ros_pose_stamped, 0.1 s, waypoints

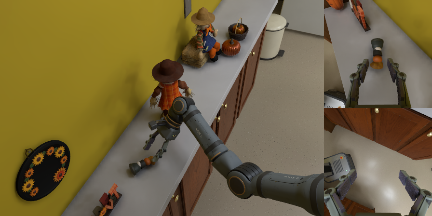R 635 -230 90, 18 39 -91, 93 -37 2, 106. L 515 624 60, -20 67 -72, 96 29 0, 52. Camera -58 639 999, 63 -9 -77, -27 -96 -10
right_pose: {position: {x: 0.6351, y: -0.2299, z: 0.0896}, orientation: {x: -0.807, y: -0.550, z: -0.186, w: 0.112}}
right_gripper: {position: 0.1059}
left_pose: {position: {x: 0.5153, y: 0.6239, z: 0.0603}, orientation: {x: -0.554, y: -0.743, z: -0.225, w: 0.302}}
left_gripper: {position: 0.0516}

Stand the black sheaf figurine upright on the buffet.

right_pose: {position: {x: 0.6351, y: -0.2299, z: 0.0897}, orientation: {x: -0.806, y: -0.550, z: -0.187, w: 0.113}}
left_pose: {position: {x: 0.5158, y: 0.6254, z: 0.0599}, orientation: {x: -0.560, y: -0.740, z: -0.223, w: 0.297}}
